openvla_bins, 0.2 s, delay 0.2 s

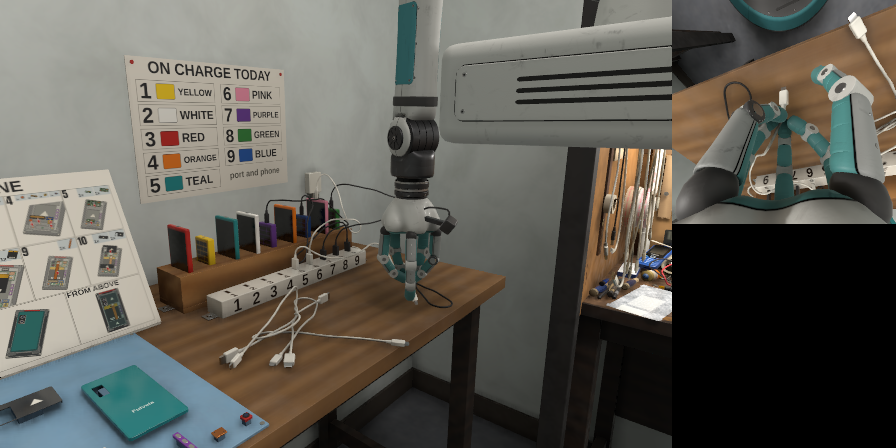R 134 97 823, 1 97 23, -90 -9 42, 5, tips 0 -7 143, 59 -19 152, 7 10 141, -6 10 147, -11 -4 148. Base. Camera 354, -1 -97 -23

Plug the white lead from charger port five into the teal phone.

128 128 128 128 128 128 5 128 125 131 123 130 128 129 129 131 128 128 128 128 128 128 128 128 128
